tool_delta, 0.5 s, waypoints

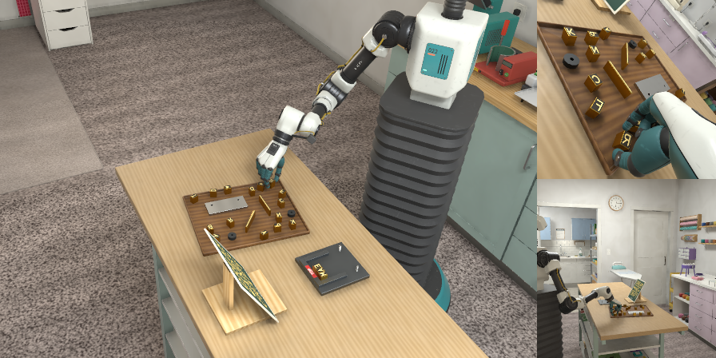R 62 1178 1508, 0 100 -1, -63 -1 -78, 17, tips 15 24 124, 15 69 126, 6 44 74, -10 40 66, -21 39 59. Base. Camera 1204, 3 61 79, 100 -4 0

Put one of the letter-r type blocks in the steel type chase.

R500500500500500500489t501507500i500489500m499500499r500499499l500500500 B500500500
